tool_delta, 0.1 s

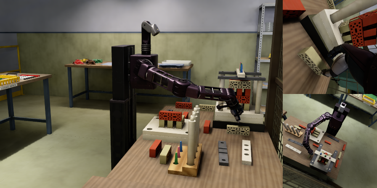R 563 501 1606, 40 91 -12, 27 0 96, 44, tips 13 11 104, 20 67 105, 5 68 105, -8 34 55, -18 33 50. Base. Camera 586, 0 21 98, 100 0 0

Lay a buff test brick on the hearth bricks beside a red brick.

R503500507500500500501t500500500i500500500m500500499r500500500l500500500 B500500500
